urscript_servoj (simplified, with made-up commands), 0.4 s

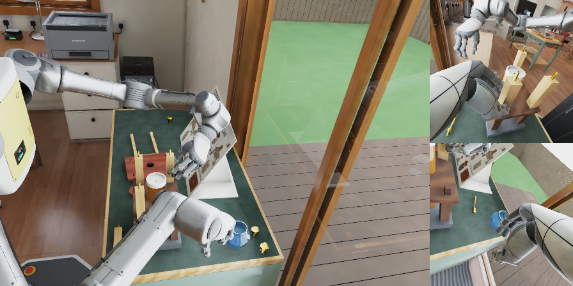R joints 37 66 -33 115 75 -63 2, 624 -298 152, 0 0 -100, 70 71 0, 40, tips 14 22 134, 25 78 136, 7 78 135, -11 44 71. L joints 63 26 -42 78 118 -93 -10, 547 -19 192, -74 -2 -67, -2 100 0, 23, tips 15 -29 134, 26 -69 136, 6 -69 135, -11 -46 60. Torso joints 723. Base. Camera 452 -827 866, 22 79 -57, 97 -21 9
right: servoj([0.6372, 1.1503, -0.5767, 2.0051, 1.3021, -1.0928, 0.0418])
right: rq_move(157)
right: set_thumb([0.014, 0.022, 0.134])
right: set_index([0.025, 0.078, 0.136])
right: set_middle([0.007, 0.078, 0.135])
right: set_ring([-0.011, 0.044, 0.071])
left: servoj([1.0981, 0.4472, -0.7342, 1.3609, 2.0524, -1.6239, -0.1732])
left: rq_move(198)
left: set_thumb([0.015, -0.029, 0.134])
left: set_index([0.026, -0.069, 0.136])
left: set_middle([0.006, -0.069, 0.135])
left: set_ring([-0.011, -0.046, 0.060])
set_torso([0.723])
set_base([0.000, 0.000, 0.0000])

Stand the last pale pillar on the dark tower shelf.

right: rq_move(156)
right: set_index([0.025, 0.079, 0.135])
right: set_middle([0.007, 0.078, 0.136])
right: set_ring([-0.011, 0.044, 0.070])
left: servoj([1.0975, 0.4481, -0.7340, 1.3642, 2.0526, -1.6229, -0.1716])
left: rq_move(127)
left: set_thumb([0.012, -0.015, 0.134])
left: set_index([0.026, -0.085, 0.136])
left: set_middle([0.006, -0.085, 0.135])
left: set_ring([-0.011, -0.044, 0.069])
set_base([0.000, 0.000, -0.0001])
